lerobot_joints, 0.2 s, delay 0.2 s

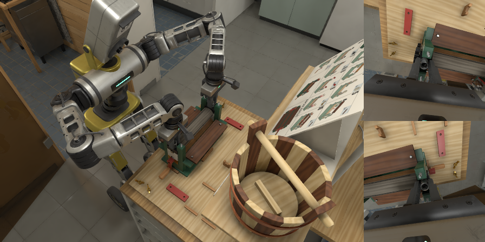R joints 107 23 -89 94 -74 96 -110, 424 -51 1083, 0 0 -100, 4 -100 0, 21. L joints 118 48 -102 106 -70 93 -121, 414 200 1084, 0 0 -100, 4 -100 0, 21. Torso joints 420. Base. Camera 819 -457 1932, -41 47 -79, 77 64 -2
{"right_j1.pos": 106.8, "right_j2.pos": 22.7, "right_j3.pos": -89.1, "right_j4.pos": 94.5, "right_j5.pos": -74.1, "right_j6.pos": 95.9, "right_j7.pos": -109.7, "right_grip.pos": 20, "left_j1.pos": 117.6, "left_j2.pos": 47.8, "left_j3.pos": -102.1, "left_j4.pos": 106.2, "left_j5.pos": -70.2, "left_j6.pos": 93.4, "left_j7.pos": -120.7, "left_grip.pos": 19, "t1.pos": 420.5, "forward.pos": 0.0, "left.pos": 0.0, "turn_left.pos": 0.0}

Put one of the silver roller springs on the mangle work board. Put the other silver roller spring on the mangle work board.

{"right_j1.pos": 107.8, "right_j2.pos": 22.5, "right_j3.pos": -88.3, "right_j4.pos": 93.6, "right_j5.pos": -73.2, "right_j6.pos": 97.1, "right_j7.pos": -110.0, "right_grip.pos": 0, "left_j1.pos": 118.5, "left_j2.pos": 47.6, "left_j3.pos": -101.3, "left_j4.pos": 105.4, "left_j5.pos": -69.3, "left_j6.pos": 94.8, "left_j7.pos": -121.0, "left_grip.pos": 0, "t1.pos": 420.5, "forward.pos": -0.1, "left.pos": -0.1, "turn_left.pos": 0.0}
